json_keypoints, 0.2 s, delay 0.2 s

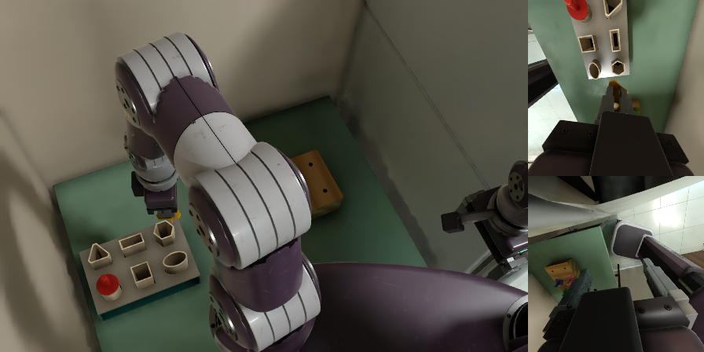R 229 -147 314, 0 0 -100, -91 -42 0, 94. L 306 367 200, 1 -1 -100, 98 18 1, 12. Base. Camera -141 208 1175, 48 -1 -88, 7 -100 5
{"right": {"points": [228.9, -146.9, 433.5, 280.9, -123.0, 313.6, 177.3, -170.7, 313.4]}, "left": {"points": [304.6, 368.4, 320.2, 321.6, 370.0, 200.4, 290.0, 364.3, 200.1]}, "base": [0.0, 0.0, 0.000]}

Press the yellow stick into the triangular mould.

{"right": {"points": [228.9, -147.1, 433.5, 280.8, -123.2, 313.6, 177.3, -170.9, 313.5]}, "left": {"points": [264.4, 461.0, 319.3, 273.6, 464.4, 199.3, 255.1, 456.8, 199.3]}, "base": [0.0, -0.1, -0.001]}
